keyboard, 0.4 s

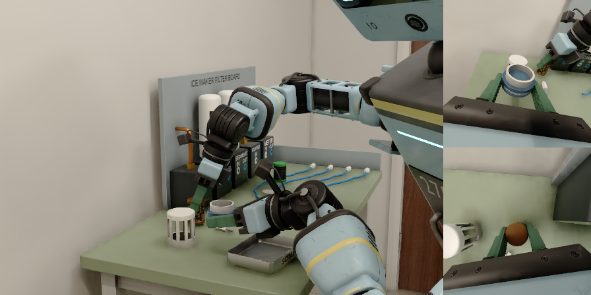R -67 369 1157, -39 92 4, 9 0 100, 38. L -2 334 974, -77 28 58, 60 -1 80, 57. Base. Camera 412, 0 20 98, 100 1 0

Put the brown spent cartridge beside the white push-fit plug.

R> a1 f3 x38 L> x10
